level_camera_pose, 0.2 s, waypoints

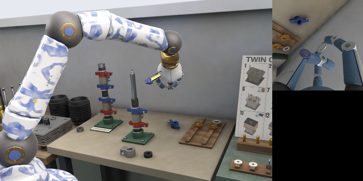R 103 306 1042, 2 77 64, 1 -64 77, 39, tips 0 29 102, 26 12 148, -21 13 147. Base. Camera 1268, -2 28 96, 100 9 0
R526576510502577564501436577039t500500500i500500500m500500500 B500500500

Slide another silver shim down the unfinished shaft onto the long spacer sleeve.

R517566509501577564501436576024i493499498m507499498
